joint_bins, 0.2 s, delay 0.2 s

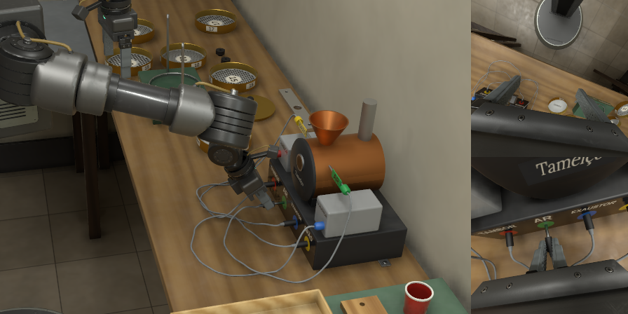R joints 78 28 -114 91 -47 -42 -24, 613 -232 49, 53 -9 -84, -17 -99 0, 12. L joints 135 -5 -101 121 -52 30 -137, 315 -32 379, 0 0 -100, 0 100 0, 110. Torso joints 778. Camera -157 -1553 1159, 38 75 -54, 90 -43 5

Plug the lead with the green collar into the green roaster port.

128 125 128 115 133 135 119 1 127 128 127 127 128 128 126 255 128
